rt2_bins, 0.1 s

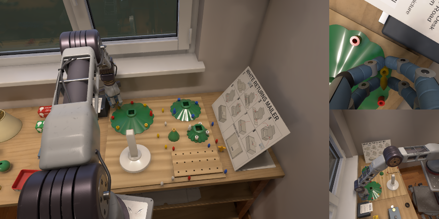R 872 192 67, 0 0 -100, 74 67 -1, 0, tips 18 -5 146, 18 8 146, -18 12 146, -18 -13 147. Base. Camera 68 -199 908, 68 10 -73, 12 -99 -2

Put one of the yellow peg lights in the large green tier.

0 128 129 126 128 128 128 255 128 128 128 128 128 128 128 128 128 128 128 128 128 128 128
